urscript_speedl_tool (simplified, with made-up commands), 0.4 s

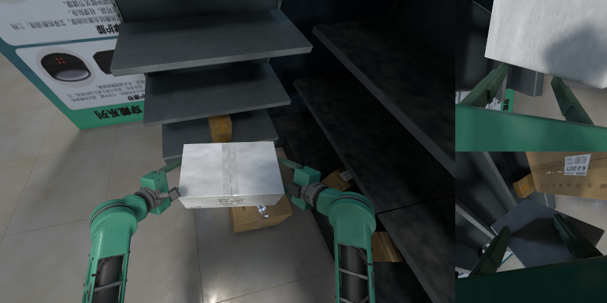R 178 548 255, -41 59 69, 3 77 -64, 85. L -163 549 245, 37 59 72, 3 77 -64, 85. Base. Head 0 58. Camera 1220, 0 85 53, 100 0 0

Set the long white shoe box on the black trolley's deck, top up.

right: speedl(in_tool([0.000, 0.000, 0.000, 0.00, 0.00, 0.00]), a=5)
right: rq_move(47)
left: speedl(in_tool([0.000, 0.000, 0.000, 0.00, 0.00, 0.00]), a=5)
left: rq_move(47)
set_base([-0.324, -0.012, 0.018])
set_head([0.00, 0.00])
